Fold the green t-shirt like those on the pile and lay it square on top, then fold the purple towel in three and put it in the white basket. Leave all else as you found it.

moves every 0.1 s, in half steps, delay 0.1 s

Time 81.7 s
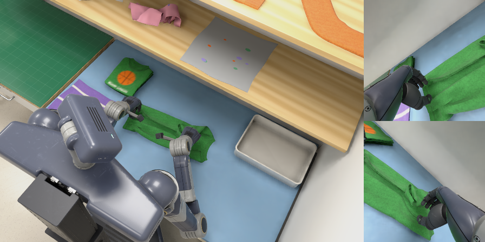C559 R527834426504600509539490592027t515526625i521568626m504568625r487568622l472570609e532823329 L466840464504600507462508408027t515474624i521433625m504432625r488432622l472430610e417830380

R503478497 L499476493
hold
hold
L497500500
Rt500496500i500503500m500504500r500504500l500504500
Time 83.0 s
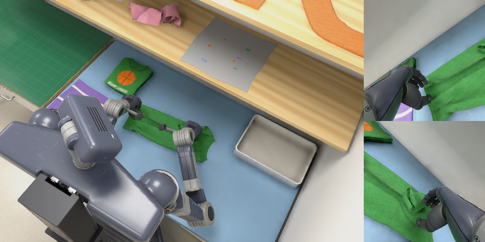C559 R528836433502600504539496592040t515519625i521575626m504575625r487575622l472577609e538820339 L466835463504600506462507408027t515474624i521433625m504432625r488432622l472430610e423829379

R503522519
R502524514497500500500
R501526510497500500500
R501528510499500501500
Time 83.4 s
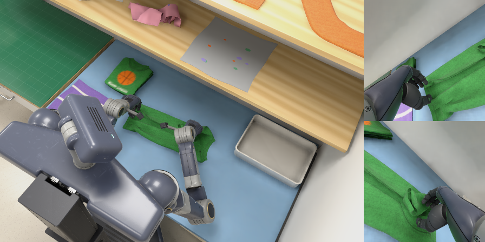C559 R529841436501600501539499592040t515519625i521575626m504575625r487575622l472577609e539819341 L466835463504600506462507408027t515474624i521433625m504432625r488432622l472430610e423829379

R500528506499500501500
R499524501
R499522499e496504493
R499518499
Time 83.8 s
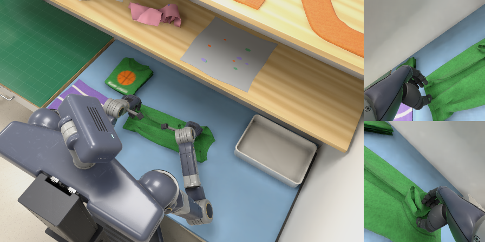C559 R529847438500600500539500592040t515519625i521575626m504575625r487575622l472577609e537820341 L466835463504600506462507408027t515474624i521433625m504432625r488432622l472430610e423829379

R499510499
hold
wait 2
Rt500503500i500498500m500499500r500498500l500497500
Rt500505499r500494500l500494500
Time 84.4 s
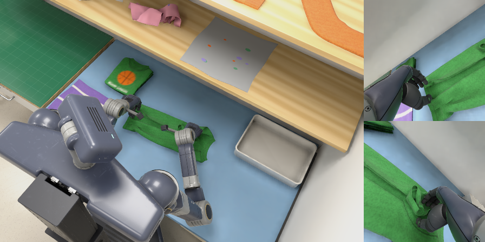C559 R529849438500600500539500592040t515520625i521575626m504575625r487575622l472577609e537821340 L466835463504600506462507408027t515474624i521433625m504432625r488432622l472430610e423829379

Rt500503500r500497500l500498500
Rt500503500i500495500m500495500r500496500l500497500
hold
Rt500503499i500498499m500499500r500496500l500496500
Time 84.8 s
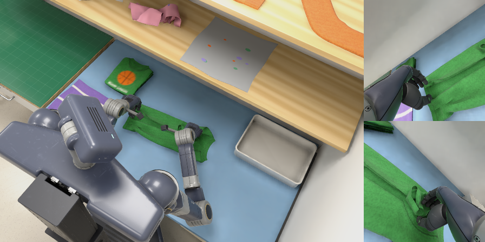C559 R529849438500600500539500592032t515524625i521570626m504571625r487570622l472572609e537821340 L466835463504600506462507408027t515474624i521433625m504432625r488432622l472430610e423829379

Rt501516496i500492498m500497499r500495500l500495500
Rt502528491i500486496m500494498
Rt503533486i499482495m501491497
Rt503524489i499486496m501492498r500498500l501497500
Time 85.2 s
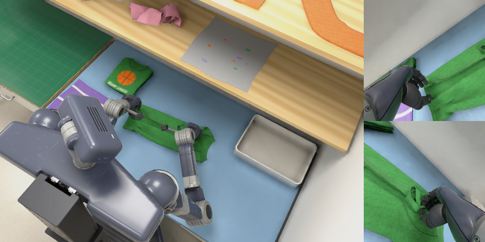C559 R529849438500600500539500592004t516544619i521560623m504566624r487565622l472567609e537821340 L466835463504600506462507408027t515474624i521433625m504432625r488432622l472430610e423829379

Ri499487495m500493498r500497500l500496500
Ri500485495m500494499r500496500
Rt503518490i500483494m500494498r500496500l500497500
Rt503519490m500493498r500497500l500497500
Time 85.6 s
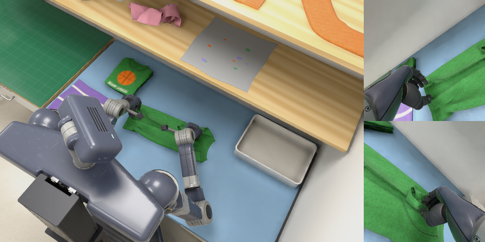C559 R529849438500600500539500592000t516547619i521561624m504561623r487561622l472563609e537821340 L466835463504600506462507408027t515474624i521433625m504432625r488432622l472430610e423829379

Ri499482493m500493498r500497500l500497500
Rt503520490
Ri499481493m501493498r500498500l500498500
Rt503520489
Ri500479492m500493497r500498500l501498500
Rt503521488m500492497
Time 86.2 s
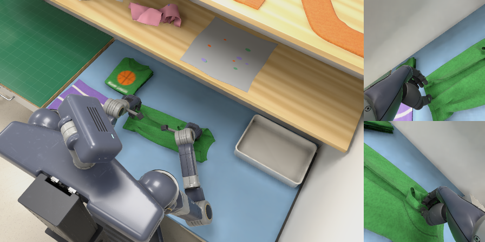C559 R529849438500600500539500592000t516548619i520561625m504560624r487557622l472559609e537821340 L466835463504600506462507408027t515474624i521433625m504432625r488432622l472430610e423829379

hold
Rt502522488r500499500l500499500
Ri495479492r500499500
Rm500494498l500499500
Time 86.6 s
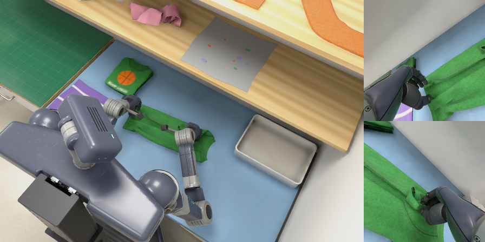C559 R529849438500600500539500592000t518548619i525560625m504556623r487555622l473558609e537821340 L466835463504600506462507408027t515474624i521433625m504432625r488432622l472430610e423829379

Rt502522488r500499500l500499500
Ri500477491m501494498r500499500l500498500
Rt504523487r500499500
Ri501476490r500499500
Rm501493497r500499500
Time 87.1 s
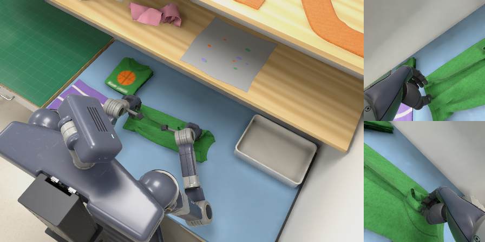C559 R529849438500600500539500592000t515549620i518561626m504556624r488553622l473555609e537821340 L466835463504600506462507408027t515474624i521433625m504432625r488432622l472430610e423829379

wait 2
R499496493501500499500
R499492490506500497500
R498490489509500498500
R495490486510500496500
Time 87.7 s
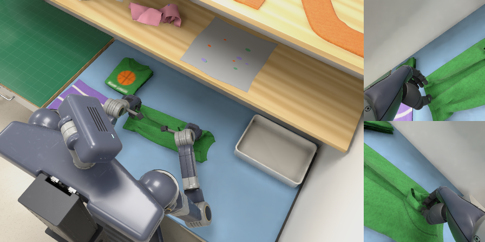C559 R529848437501600502539498592000t515549620i517561626m504556624r488553622l473555609e535821338 L466836463504600506462507408027t515474624i521433625m504432625r488432622l472430610e423829379

R496492484510502493500
R495492483510502493500
R497496481512500495500
R497498481512500495500
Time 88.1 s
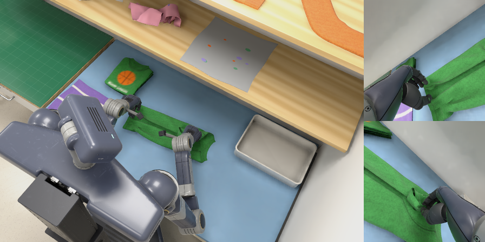C559 R529847434505599510539489591000t515549620i517561626m504556624r488553622l473555609e529825332 L466835463504600506462507408027t515474624i521433625m504432625r488432622l472430610e423829379

R495498480512500495500
R494498481513500494500
R495500483514500495500
R495502483513500496500e506490459
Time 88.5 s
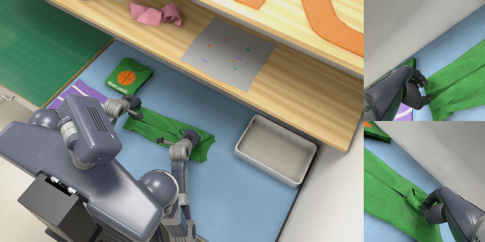C559 R528846430509598519538479590000t515549620i517561626m504556624r488553622l473555609e522827323 L466835463504600506462507408027t515474624i521433625m504432625r488432622l472430610e423829379

R495502483512500495500e515486462
R495504483509500495500e523482466
R496506484507500496500e525480471
R496506487507500499500e522484477
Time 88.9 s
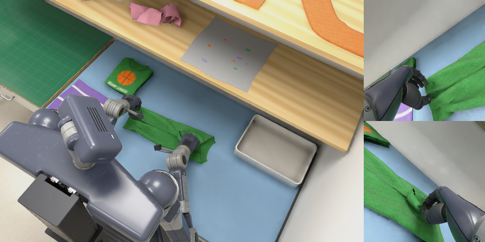C559 R528847427512595528537469588000t515549620i517561626m504556624r488553622l473555609e525823314 L466835463504600506462507408027t515474624i521433625m504432625r488432622l472430610e423829379

R496502493504500499500e513490488
Re503498497
hold
hold
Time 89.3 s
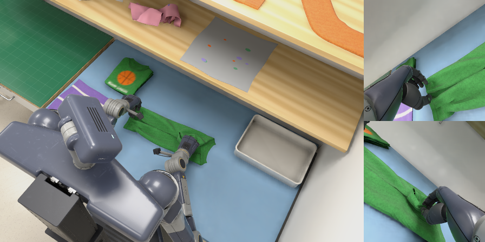C559 R528848426513594531537466586000t515549620i517561626m504556624r488553622l473555609e528821311 L466835463504600506462507408027t515474624i521433625m504432625r488432622l472430610e423829379

R500500503499500501500
R500500506497500503500e512500513
R501500507496500501500
R504500510496500501500
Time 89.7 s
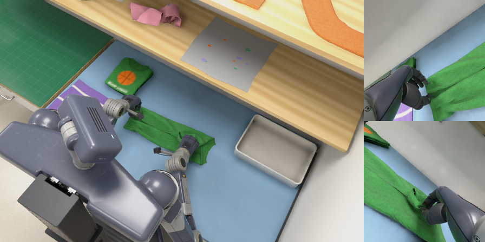C559 R528848427512595530537468587000t515549620i517561626m504556624r488553622l473555609e529821312 L466835463504600506462507408027t515474624i521433625m504432625r488432622l472430610e423829379

R502500511494500503500
R502500511493500501500
R501500513493500501500
R501500513493500504500
